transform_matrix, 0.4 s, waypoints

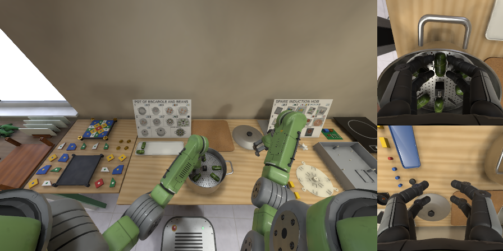R 455 -412 202, 0 0 -100, 0 100 0, 43, tips 18 -30 146, 18 30 146, -18 30 146, -18 -30 146. L 397 -23 114, -1 7 -100, 100 4 0, 25, tips 18 21 146, 18 -20 146, -18 -20 146, -18 21 146. Base. Head 0 49. Camera 111 -2 827, 65 0 -76, 0 -100 0
right matrix: -1.000 0.000 0.001 0.455 0.000 1.000 0.001 -0.412 -0.001 0.001 -1.000 0.202; gripper: 0.043; thumb: 0.018 -0.030 0.146; index: 0.018 0.030 0.146; middle: -0.018 0.030 0.146; ring: -0.018 -0.030 0.146
left matrix: -0.043 0.999 -0.007 0.397 0.997 0.043 0.067 -0.023 0.067 -0.004 -0.998 0.114; gripper: 0.025; thumb: 0.018 0.021 0.146; index: 0.018 -0.020 0.146; middle: -0.018 -0.020 0.146; ring: -0.018 0.021 0.146
base: 0.000 0.000 0.000
head: 0.001 0.861

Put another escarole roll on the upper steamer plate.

right matrix: -1.000 0.000 0.001 0.455 0.000 1.000 0.002 -0.413 -0.001 0.002 -1.000 0.202; gripper: 0.044
left matrix: -0.043 0.999 -0.007 0.397 0.997 0.043 0.067 -0.023 0.067 -0.004 -0.998 0.130; gripper: 0.028; thumb: 0.018 0.022 0.146; index: 0.018 -0.022 0.146; middle: -0.018 -0.022 0.146; ring: -0.018 0.022 0.146
head: -0.002 0.861
